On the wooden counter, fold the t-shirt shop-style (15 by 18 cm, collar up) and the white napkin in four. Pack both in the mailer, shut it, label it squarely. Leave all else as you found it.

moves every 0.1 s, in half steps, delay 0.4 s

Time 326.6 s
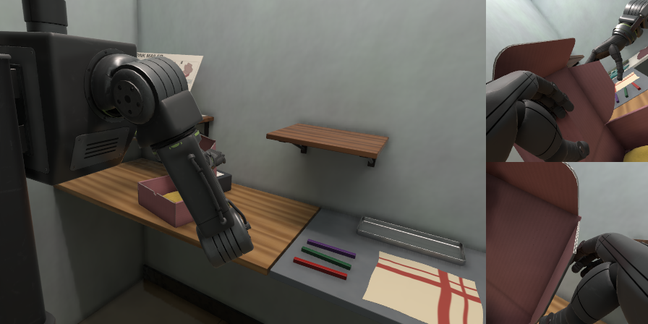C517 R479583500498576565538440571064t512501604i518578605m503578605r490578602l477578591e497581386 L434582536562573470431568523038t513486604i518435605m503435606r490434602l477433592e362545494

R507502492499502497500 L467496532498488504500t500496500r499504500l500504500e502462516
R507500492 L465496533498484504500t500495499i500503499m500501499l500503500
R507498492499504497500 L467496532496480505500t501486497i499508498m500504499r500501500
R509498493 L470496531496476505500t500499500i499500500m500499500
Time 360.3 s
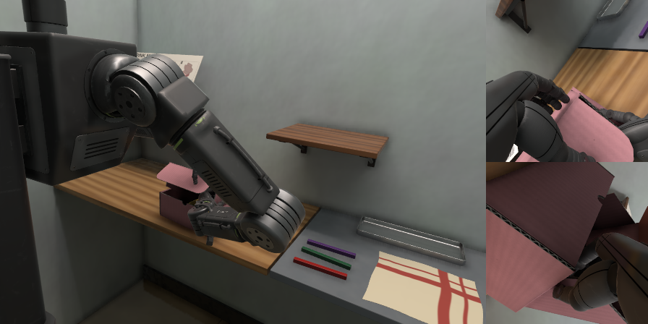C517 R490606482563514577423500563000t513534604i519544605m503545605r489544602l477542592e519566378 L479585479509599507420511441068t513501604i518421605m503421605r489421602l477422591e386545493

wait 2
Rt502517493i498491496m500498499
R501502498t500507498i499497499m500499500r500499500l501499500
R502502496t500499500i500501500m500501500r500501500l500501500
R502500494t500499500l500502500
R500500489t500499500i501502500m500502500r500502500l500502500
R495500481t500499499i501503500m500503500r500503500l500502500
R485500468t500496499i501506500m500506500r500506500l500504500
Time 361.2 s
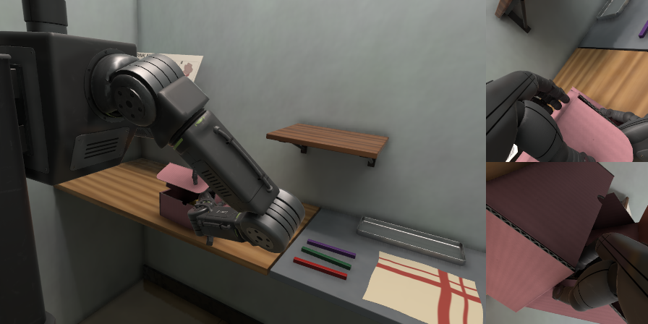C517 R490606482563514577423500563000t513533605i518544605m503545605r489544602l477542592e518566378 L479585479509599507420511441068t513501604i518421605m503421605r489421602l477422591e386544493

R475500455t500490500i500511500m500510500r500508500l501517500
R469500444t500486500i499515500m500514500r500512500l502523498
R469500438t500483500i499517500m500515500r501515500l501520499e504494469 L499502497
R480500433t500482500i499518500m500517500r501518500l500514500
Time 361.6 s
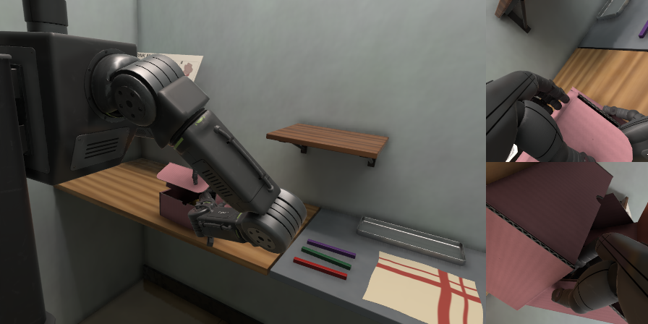C517 R490606480563514577423500563004t513530604i519547605m503547605r489547602l476545592e519566377 L479585479509599507420511441068t513501604i518420605m503421605r489421602l477422591e386544493

R493498432t500486500i499514500m500514500r500514500l500508500
R518496436i499508500r500511500
R536494443l500503499
R543490459497502507500 Li500501500
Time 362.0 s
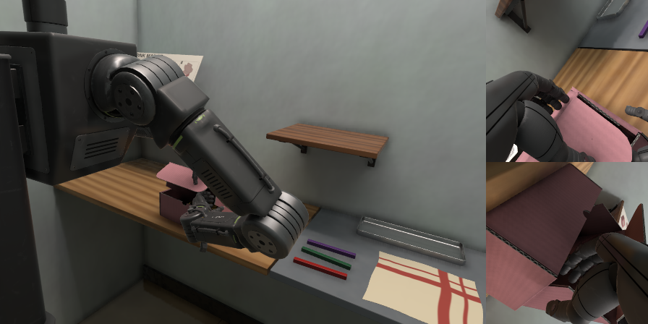C517 R486606472563514577423500563038t513514604i519565605m503564605r490562602l477569592e519565373 L479585479509599507420511441068t513501604i517420605m503421605r489421602l477422591e386544493

R542484476494502515500
R543480490489504528500
R548476500485506537500 Li501501500
R555472507483506543500
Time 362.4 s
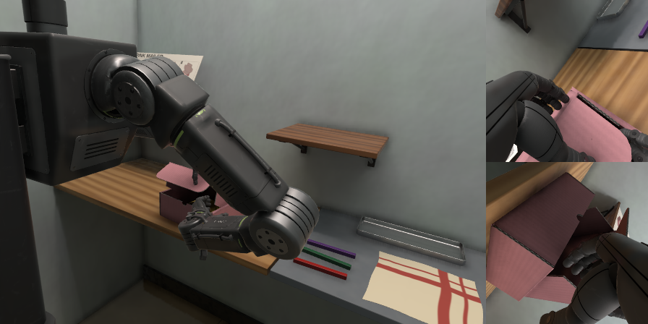C517 R489605463563514577423500563060t513503604i518576605m503575605r490576602l477575592e522561367 L479585479509599507420511441068t513501604i517420605m503421605r489421602l477422591e386544493

R557472515481506546500
R554476522481506546500
R550482531481508546500
R546490547481508546500
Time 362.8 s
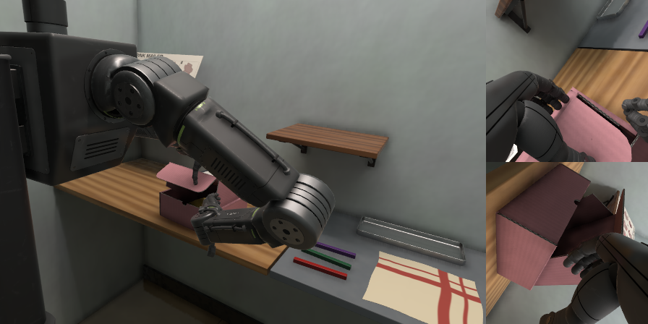C517 R496602461561528574424493565060t513503604i518576605m503575605r490576602l477577591e526554363 L479585479509599507420511441068t513501604i518420605m503421605r489421602l477422591e386544493

R544498561480508548500
R547506580480506548500
R553512593480506548500e512496572
R556518605482506549500e510496591 Li500501500
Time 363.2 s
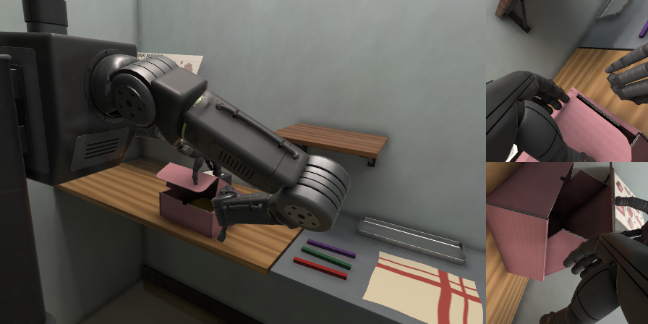C517 R504600464554549568430482569060t513503604i518576605m503575605r490576602l477577591e531546362 L479585479509599507420511441068t513501604i518421605m503421605r489421602l477422591e386544493

R557522608482508549500
R553524604482508549500
R546524592480508548500
R534522581481508546500
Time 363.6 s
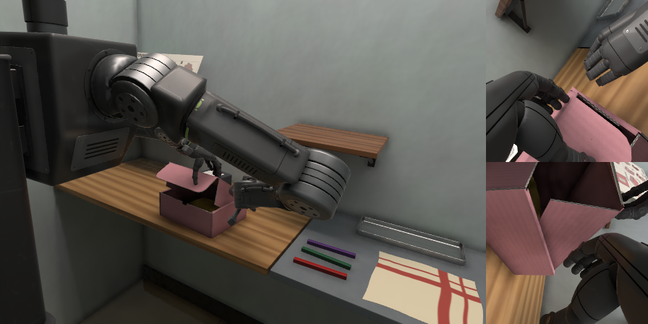C517 R512601476541569560438472574060t513503604i518576605m503575605r490576602l477577591e533545369 L479585479509599507420511441068t513501604i518421605m503421605r489421602l477422591e386544493

R522522572481508546500
R509522568481506546500 Li500501501
R500522565481506546500
R489522558481506546500
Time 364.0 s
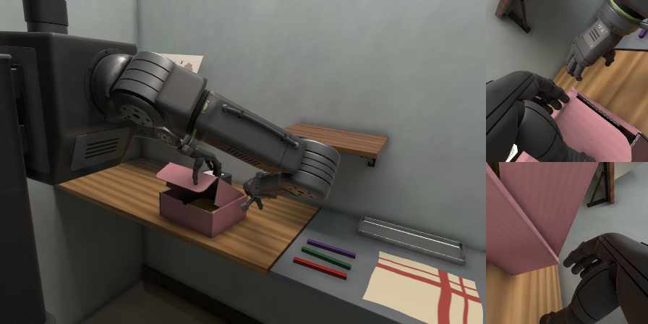C517 R519606492523583551450465579060t513503604i518576605m503575605r490576602l477577591e534543385 L479585479509599507420511441068t513501604i518421605m503421605r489421602l477422591e386544493

R485522548479508546500
R479522535479508546500
R475522524481508542500
R472522515486506535500
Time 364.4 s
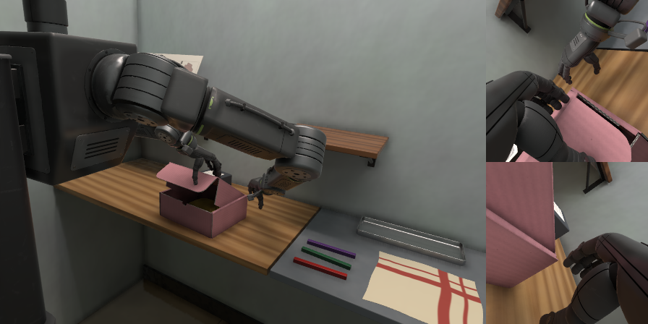C517 R520610502502591542462462584060t513503604i518576605m503575605r490576602l477577591e532540401 L479585479509599507420512441068t513501604i518420606m503421605r489421602l477422591e386544493

R470522509489504528500
R474520505
R477516504496502509500 Li500502499
hold
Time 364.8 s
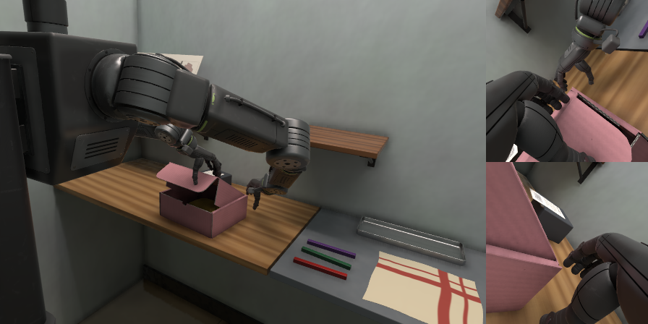C517 R517614508481593532474464590060t513503604i518576605m503575605r490576602l477577591e528538413 L479585479509599507420512441068t513501604i518421606m503421605r489421602l477422591e386544493

hold
Li500501500
hold
hold
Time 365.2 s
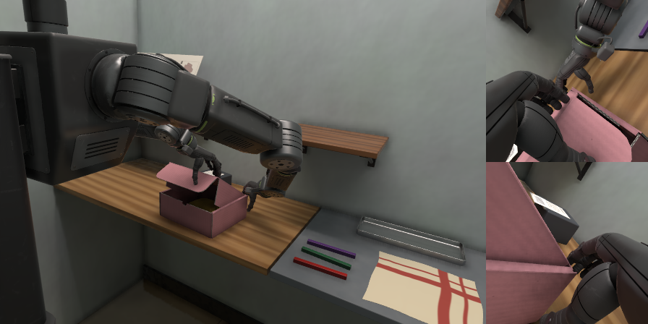C517 R513616509473592529479465591060t513503604i518576605m503575605r490576602l477577591e525540417 L479585479509599507420512441067t513501604i518421605m503421605r489421602l477422591e386544493

hold
Li500500501
R497500497
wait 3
R497500497 L497502497e501494503
R494500493 L496502494501500498500e500490504
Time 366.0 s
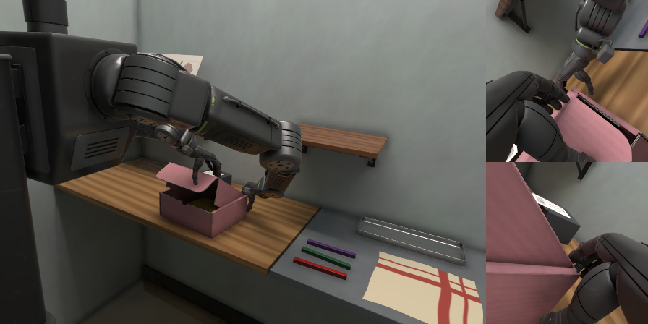C517 R512617509472592529479465591060t513503604i518576605m503575605r490576602l477577591e524541417 L479585479509599507420511441068t513501604i518421606m503421605r489421602l477422590e386544493

R492500488 L494504493504500495500e497494503
R490500487 L495508496508500490500e491504501
R492500488 L494512498513500484500e484516496
R493500491 L496518498516500476500e477526493
L497522501520500473500
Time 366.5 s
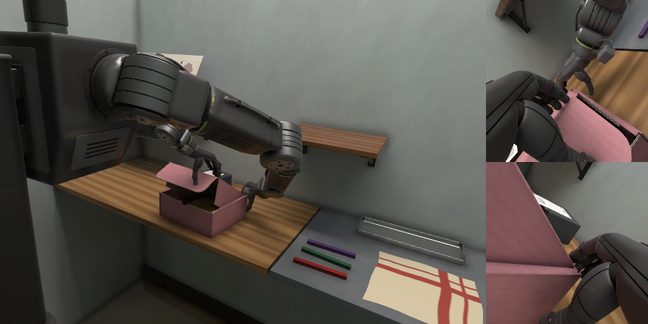C517 R512617508473592529479465591060t513503604i518576605m503575605r490576602l477577591e525541416 L479585479509599507420512441068t513501604i518420606m503421605r489421602l477422590e386544493

R497502497 L498526504520500472500i500502499
L500526506520500473500
L501528507518500477500
L504526510515500480500
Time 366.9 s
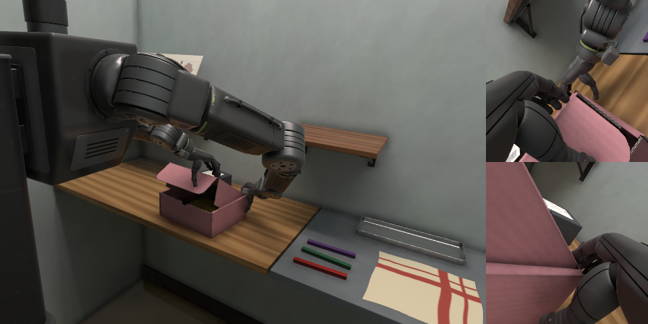C517 R511616507473592529479465591060t513503604i518576605m503575605r490576602l477577591e526541415 L479586478516598513421520442068t513501604i518420606m503421605r489421602l477422590e384545493

L506528511511500485500t500499501i500499501
L507526514508500490500
L508526512505500493500
L506522511t499498500
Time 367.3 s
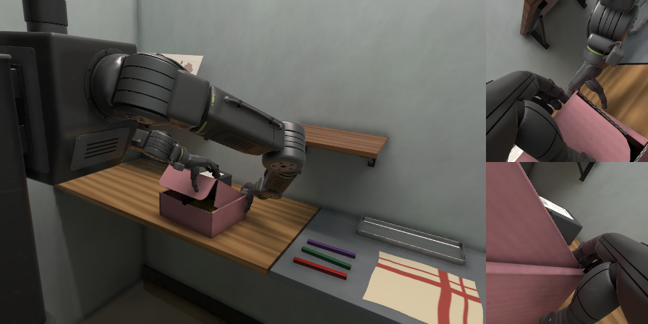C517 R510617507473592529479465591060t513503604i518576605m503575605r490576602l477577591e526541415 L479589480530593522426537444067t513501604i518422605m503421605r489421602l477422590e381550491

L505520509503500497500t499497500
L504518506503500497500
Ri500499500 L501514503
L499510502502500496500t499497500
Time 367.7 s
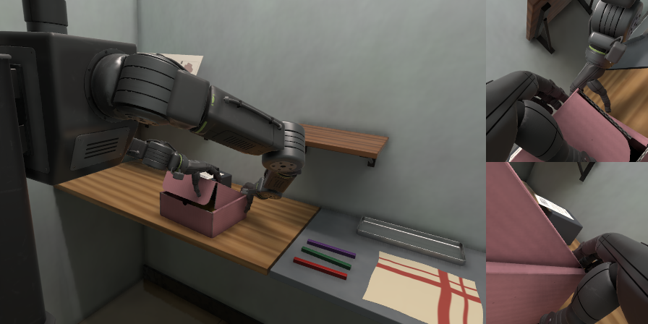C517 R510617507473592529479465591060t513503604i518576605m503575605r490576602l477577591e526541415 L481593482535590527428544446069t513502605i518421606m503421605r489421602l477422590e379554489

hold
hold
hold
hold
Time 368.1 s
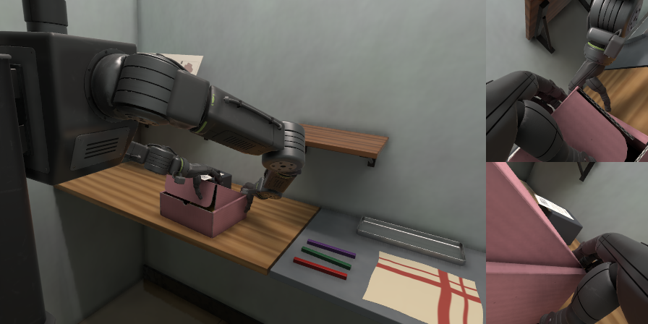C517 R510617507473592529480465591060t513503604i518576605m503575605r490576602l477577591e526541415 L481595483536589528429546447068t513502604i518421606m503421605r489421602l477421590e379555488

L503504503
L505506509500500500500t498498501
L509508510499500502500e511492505
L509508510498500504500
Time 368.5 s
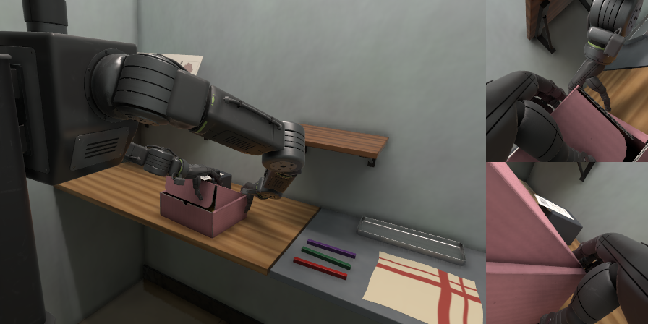C517 R510617507472592529480465591060t513503604i517576605m503575605r490576602l477577591e526541415 L481596483537588528429547447067t513501604i518421606m503421605r489421602l477421590e379556488

Ri501499500 L507510509t498496500
L502512505500500500500
L499514502503500497500
L495516496505500493500t499496500
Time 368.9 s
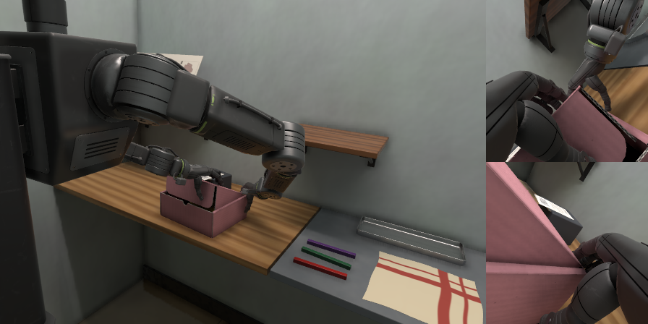C517 R510617507473592529480465591060t513503604i517576605m503575605r490576602l477577591e526541415 L482597484537589527429546447068t513502605i518421606m503421605r489421602l477421590e380555488

L494520493508500490500
Ri501498500 L492520493509500489500
L493520491510502487500
L493516491507502488500
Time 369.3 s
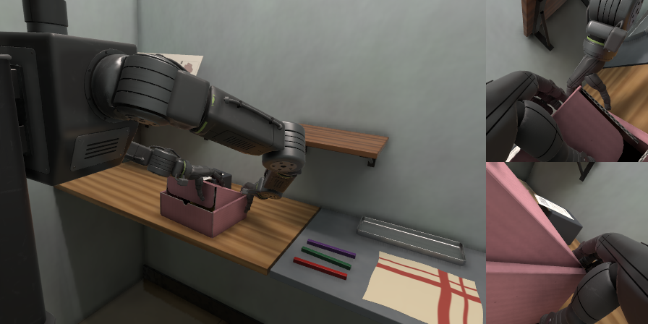C517 R511617507473592529480465591060t513503604i518576605m503575605r490576602l477577591e526541415 L483598485536589528429546447068t512501604i518421606m503421605r489421602l477421590e381555488

L494512493
hold
Ri500499500 L498504499503500499500
Lt500498501
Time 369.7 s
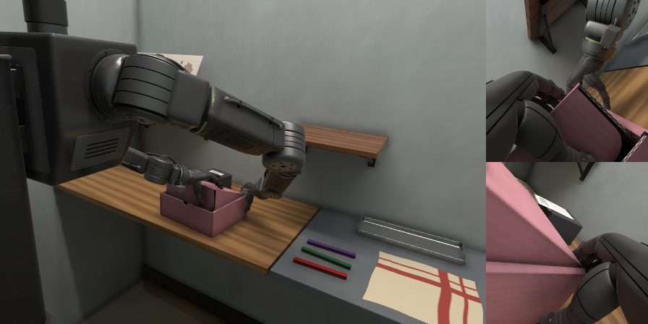C517 R511617507472592529480465591060t513503604i518576605m503575605r490576602l477577591e526541415 L482600484541586531431552449067t512500604i518421606m503421605r489421602l477421590e379558486

hold
Li500500499
L498502499499500502500t500501500i500497499m500497500r500496500l500496498
Ri501498501 L499498497492500510500t500508499i500494500m500491500r500493500l500493497
L497492497485500520500t500511498i500493500m500490500r500490500
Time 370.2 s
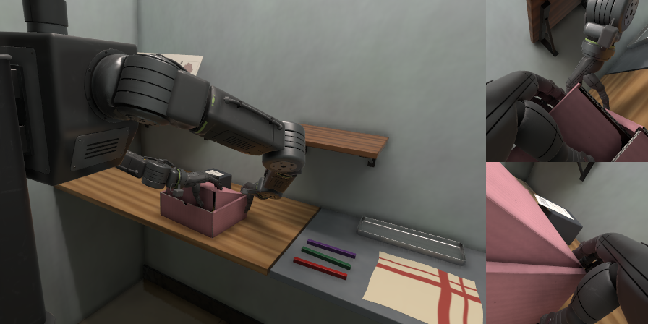C517 R511617507472592529480465591060t513503604i517576605m503575605r490576602l477577591e526541415 L482601484543584532433554450067t512500605i518420606m503421605r489421602l477421590e378560485

L494490493479500526500t499509497i500494499l499494497
L491490490477500530500t499505498l499496498
Ri500499500 L490494487480500527500t500501500e518466520
L488498487485500522500t500499501
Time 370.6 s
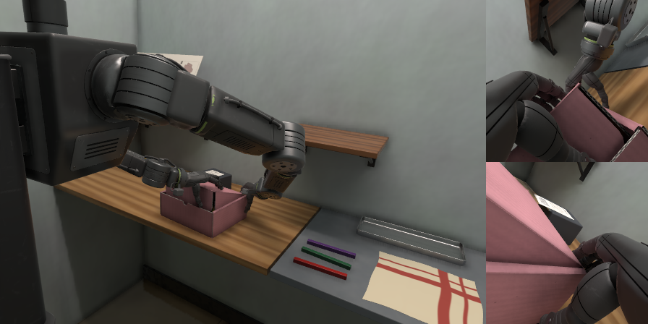C517 R511617507472592529480465591060t513503604i518576605m503575605r490576602l477577591e526541415 L482601484541586531431552449079t513506604i518415605m503415605r489415602l477417589e378559485

L488502487
L487508488494500508500
Ri500500499 L489514489
Ri500501499 L489522489500500500500
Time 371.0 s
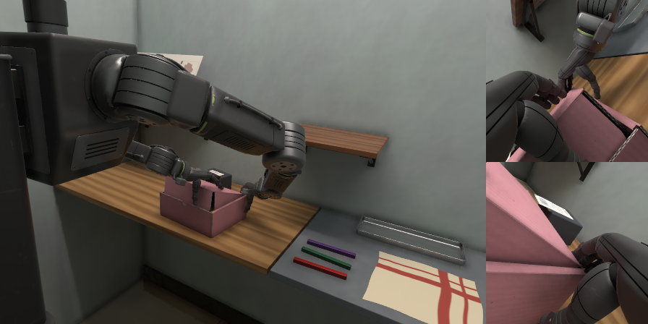C517 R510617507472592529480465591060t513503604i518575606m503575605r490576602l477577591e526541415 L480600482528594521425535444080t513513602i518411604m503410605r489410602l476413586e380555488

Ri500502500 L491528490
L493532491i500503501m501502501
L493532491501500498500i500504501m501503501
L495532491
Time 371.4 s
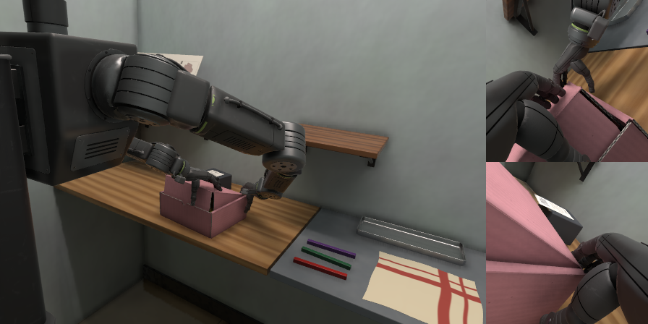C517 R510617507472592529479465591059t513503604i518574605m503575605r490576602l477577591e526541414 L479601481524595518424530443080t513511603i518409603m503409605r489410602l476412586e381553489

L496524494501500498500
Li500503501m500503500
hold
Li500504501
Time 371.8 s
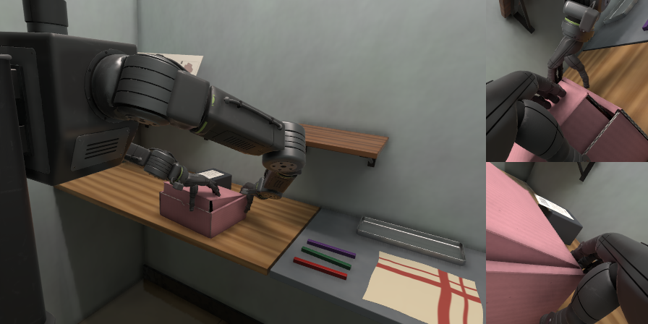C517 R511617507472592529479465591060t513503604i518576605m503575605r490576602l477577591e526541414 L478605479525595519424531443080t513511603i518410604m503409605r489410602l476412586e380556487

Li500505502m500503501
Li500506502
Li500507502
Li500507502
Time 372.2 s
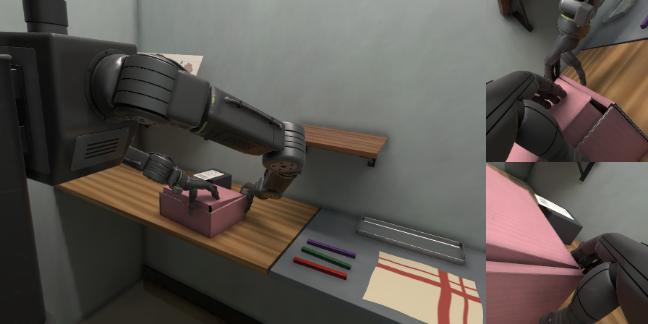C517 R511617507472592529479465591060t513503604i518576605m503575605r490576602l477577591e526541415 L477607479525595519424532443080t513511603i518411604m503410605r489410602l476412586e380557486

L496508498501500498500i500507501
L496514498m501500500
L496518498i500506501m500499500
L497518497i500505501m500498499
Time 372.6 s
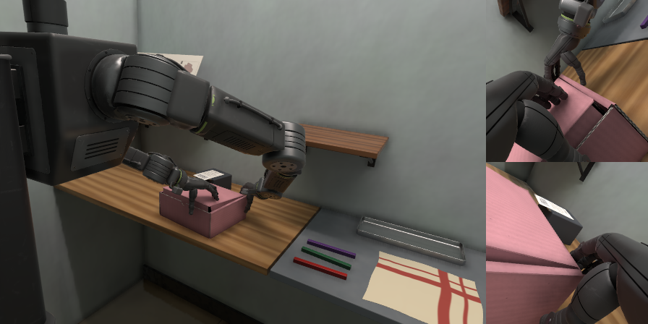C517 R511617507472592529479465591060t513503604i518576605m503575605r490576602l477577591e526541415 L478607479525595519424532443080t513511603i518414605m503412606r489410602l476412586e380558486

L497518497e503500497
L497516497i499506501
L498514499
Li499507501
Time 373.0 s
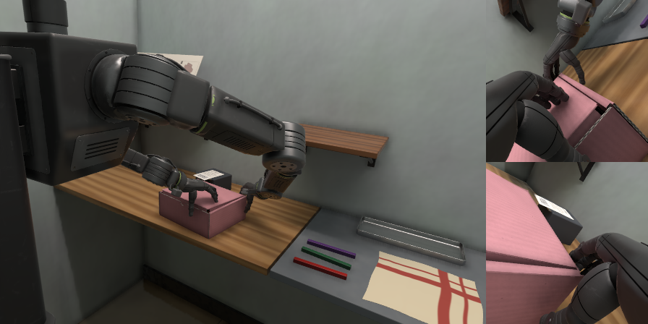C517 R510617507472592529479465591060t513503604i518576605m503575605r490576602l477577591e526541415 L477609479526595519424533443080t513511603i518418606m504412606r489410602l476412586e379558486

L498508499
Li500506501
hold
Li500505501
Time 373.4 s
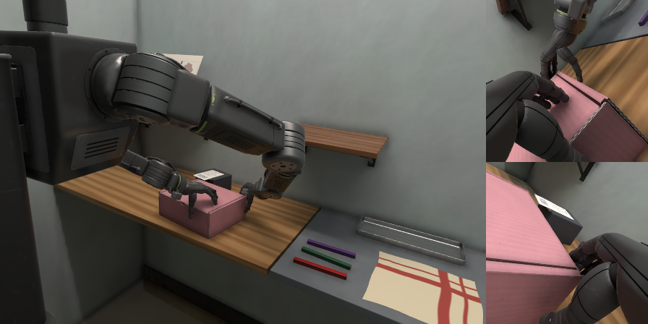C517 R510617507472592529479465591060t513503604i518576605m503575605r490576602l477577591e526541415 L477611479526595519424533443080t513511603i517419606m504410605r489410602l476412586e380559485

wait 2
Li500504501
hold
R498498499 L498500499i500503500
R503490499 L497488497502500501500
R504480500 L497476497i500502500
R507470499 L495458496503500499500
R505464498500498500500 L496448498504500495500i500492499
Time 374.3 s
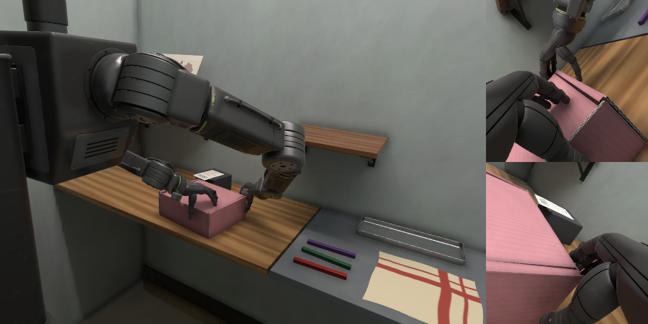C517 R510617507472592529479465591060t513503604i518576605m503575605r490576602l477577591e526541415 L477611479526595519424533443080t513511603i517420607m504410605r489410602l476412586e380559485

R503460497499496497500 L492442503506502492500i501489498
R500462494 L492446510506502490500e482480518
R498472495499496497500 L492462510
L493480506502502494500i500498499
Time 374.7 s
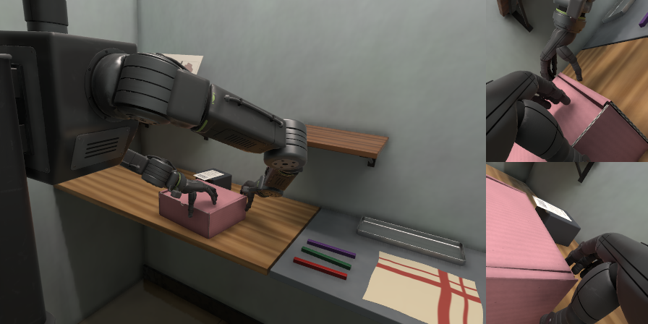C517 R511614507473592529480465591060t513503604i518576605m503575605r490576602l477577591e527539414 L477608479526594520424533443080t513511603i517423606m504410605r489410602l476412586e379558486

L497492501
hold
hold
R496486494499496497500t500502500m501499500r500499500l500499500 L491490511503498497500t500499500i500503501m500502500r500501500l500501500
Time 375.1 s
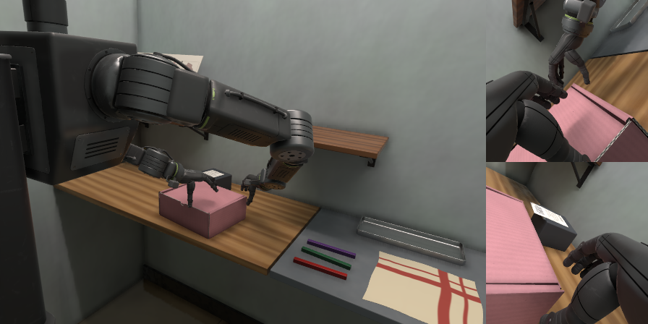C517 R512608506473592528478465591060t513503604i518576605m503575605r490576602l477577591e529534413 L476600480530593522426538445080t513511603i518412605m504410605r489410602l476412586e377555488

R493474491498492495500m501500500r500496500l500496501 L484478524507496494500t500493501i500511501m500508500r500507500l500505503
R491462485497490492500t500508500i499497500m500498500 L480472537505496493500t500488501i500516501m500513500r500512500l500508504
R488460482495488491500t500503500i500498500m500498500r500499500 L484472543t500485501i500513500m500513500r500512500
R482462480495488491500t500503500i500499500m500499500r500499500 L487478553499500497500t500487500i500512500m500513500r500512500l501508503
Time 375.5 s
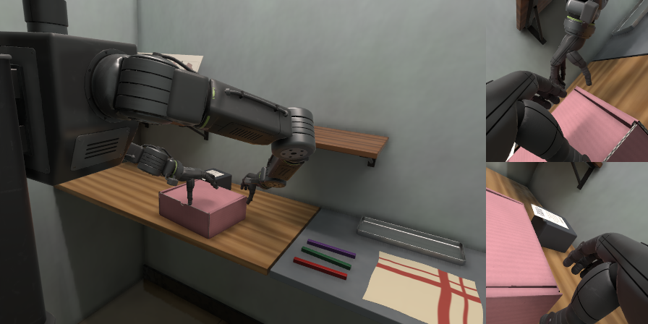C517 R512608506473592528477466591060t513503604i518576605m503575605r490576602l477577591e529533413 L476599480532592522426539446080t513511603i518411604m504410605r489410602l476412586e376555489

R477466478495488491500t501511499i500494500m500496500 L492482562496502498500t500487500i500511500m500512500r500512500l501509502e476466521
R469468475495488491500t500501500i500499500m500499500 L495488571492506499500t500489500i500506500m500511500r500512500l500509501e476460522
R461470473495488491500t500497500i500499500m500499500 L496492578491510496500t500495500i500504500m500505500r500505500l500506500e474458522
R455472473497488492500 L497494587490514494500t500497500i500502500m500503500r500504500l500505500
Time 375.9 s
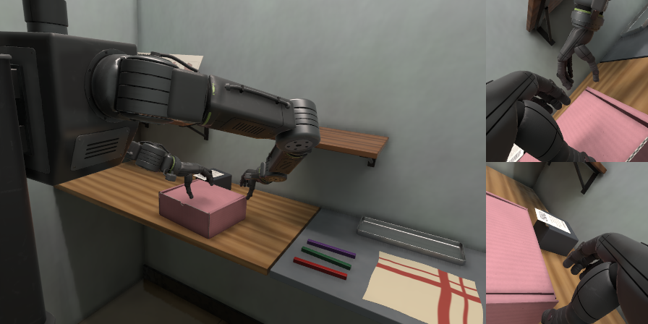C517 R511603504475593525472468590053t513508604i518574605m503574605r490573602l477574592e531527413 L474595485534591525428542445062t513499604i518426605m504423605r489421602l476420590e373553490

R454476475497488492500t500496500 L497494592489516489500m499500500l500505500
R460482477497488492500 L495498597490516483500t500491499i500505500m500502500
R470488483496490494500 L493498603490516477500t500499500i500501500m500500501r500501500
R481494488 L488500608493514469500t501492499i500504500m500503500
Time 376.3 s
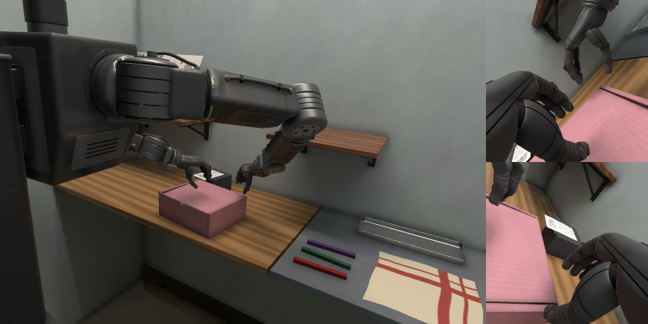C517 R507598501478595522465472589048t513511604i518572606m503572605r490572602l477574592e533519412 L473593495535591521426541446038t513486604i518436605m504436605r489434602l477431592e369548493

L483500610497512464500t500503500i500498500m500501500
R495500496 L476502611503508460500
L468504610507504455500m500499500
L456506607512498455500
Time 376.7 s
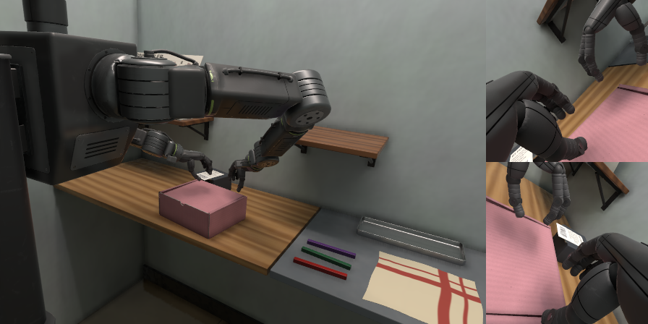C517 R501595497481596519458475587052t513507604i518572606m503572605r490572602l477574592e533513413 L474592509543590513425543450030t513481604i518440605m503437605r489436602l477435592e364544495

L447510604516494455500
L437512595519490458500
L432512587521486459500
L433512574521484463500
